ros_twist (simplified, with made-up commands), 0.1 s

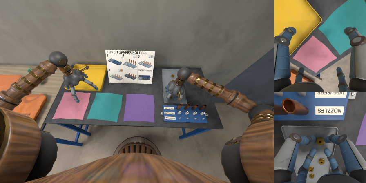R 556 -282 45, 0 0 -100, 71 71 0, 47, tips 0 -35 179, 32 0 179, 0 32 179, -32 0 179. L 528 442 168, 0 0 -100, 0 -100 0, 195, tips 0 110 179, 110 0 179, 0 -110 179, -110 0 179. Base. Camera 104 3 848, 51 2 -86, 3 -100 0

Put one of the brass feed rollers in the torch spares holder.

right_twist: {linear: {x: -0.001, y: -0.003, z: -0.017}, angular: {x: 0.00, y: 0.00, z: 0.00}}
right_gripper: {position: 0.044}
right_thumb: {thumb_x: 0.000, thumb_y: 0.015, thumb_z: -0.007}
right_index: {index_x: 0.000, index_y: 0.000, index_z: 0.000}
right_middle: {middle_x: 0.000, middle_y: 0.000, middle_z: 0.000}
right_ring: {ring_x: 0.000, ring_y: 0.000, ring_z: 0.000}
left_twist: {linear: {x: 0.000, y: 0.000, z: 0.000}, angular: {x: 0.00, y: 0.00, z: 0.00}}
left_gripper: {position: 0.195}
left_thumb: {thumb_x: 0.000, thumb_y: 0.000, thumb_z: 0.000}
left_index: {index_x: 0.000, index_y: 0.000, index_z: 0.000}
left_middle: {middle_x: 0.000, middle_y: 0.000, middle_z: 0.000}
left_ring: {ring_x: 0.000, ring_y: 0.000, ring_z: 0.000}
cmd_vel: {linear: {x: 0.000, y: 0.000}, angular: {z: 0.00}}
